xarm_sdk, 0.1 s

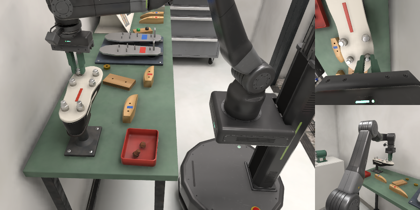R 660 144 170, 0 0 -100, 100 -7 0, 16. Base. Camera 389 794 595, 2 -76 -65, -100 -5 2
arm.set_servo_cartesian([660.1, 144.3, 170.3, 179.9, 0.0, 86.0])
arm.set_gripper_position(121)
base.move(0.0, 0.0, 0.0)

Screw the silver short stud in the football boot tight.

arm.set_servo_cartesian([659.8, 144.7, 170.6, 179.9, 0.0, 57.5])
arm.set_gripper_position(0)
base.move(-0.2, 0.0, 0.0)
